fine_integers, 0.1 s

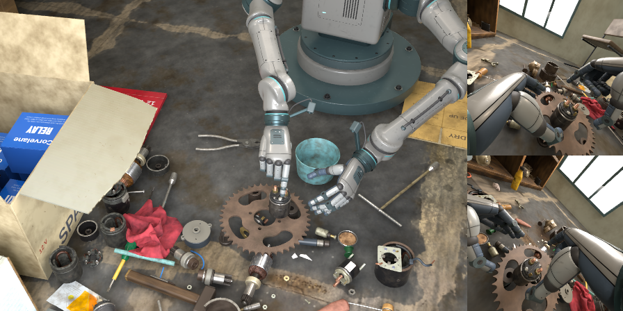R 754 63 174, 11 6 -99, 92 38 13, 65, tips 15 -10 122, 16 104 118, 6 36 87, -9 32 78, -19 32 70. L 729 138 139, 33 -82 -46, -93 -36 -3, 85, tips 15 3 122, 21 -97 121, 5 -98 123, -13 -98 119, -28 -97 101. Camera 1613 375 1154, -63 -33 -70, -44 90 -3
75446,6336,17394,17051,25624,1716,6485,1483,-983,12187,1585,10380,11829,636,3624,8667,-908,3177,7814,-1856,3204,7036,72865,13850,13932,18803,-13140,11646,8521,1533,256,12212,2136,-9739,12093,451,-9791,12260,-1282,-9850,11949,-2810,-9695,10093

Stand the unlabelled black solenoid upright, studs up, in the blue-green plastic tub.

75844,6464,17720,17675,25110,1827,6496,1474,-979,12147,1579,10385,11826,633,3607,8677,-922,3178,7763,-1806,3221,7074,71364,16173,15412,19367,-14601,10720,8510,1532,232,12212,2129,-9737,12064,457,-9857,12260,-1276,-9875,11924,-2820,-9703,10076
